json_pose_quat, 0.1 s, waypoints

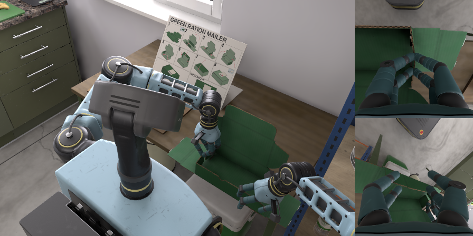R 373 -135 956, -3 41 -91, -63 70 34, 54, tips 18 -35 131, 19 35 131, -19 35 131, -19 -35 131. L 479 106 926, 1 0 -100, -2 100 0, 0, tips 18 5 130, 19 -4 130, -19 -6 131, -19 3 129. Base. Camera -209 -310 1815, 58 46 -68, 63 -77 1
{"right": {"position": [0.373, -0.135, 0.956], "rotation": [0.058, -0.328, 0.921, 0.203], "gripper": 0.054, "thumb": [0.018, -0.035, 0.131], "index": [0.019, 0.035, 0.131], "middle": [-0.019, 0.035, 0.131], "ring": [-0.019, -0.035, 0.131]}, "left": {"position": [0.479, 0.106, 0.926], "rotation": [0.003, -0.008, 1.000, -0.002], "gripper": 0.000, "thumb": [0.018, 0.005, 0.130], "index": [0.019, -0.004, 0.130], "middle": [-0.019, -0.006, 0.131], "ring": [-0.019, 0.003, 0.129]}, "base": [0.000, 0.000, 0.000]}

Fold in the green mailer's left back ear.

{"right": {"position": [0.369, -0.143, 0.952], "rotation": [0.055, -0.260, 0.933, 0.243], "gripper": 0.048, "thumb": [0.018, -0.032, 0.131], "index": [0.019, 0.032, 0.131], "middle": [-0.019, 0.031, 0.131], "ring": [-0.019, -0.031, 0.131]}, "left": {"position": [0.479, 0.106, 0.918], "rotation": [0.001, -0.007, 1.000, -0.001], "thumb": [0.019, 0.002, 0.129], "index": [0.019, 0.003, 0.127], "middle": [-0.019, 0.003, 0.127], "ring": [-0.019, -0.002, 0.127]}}
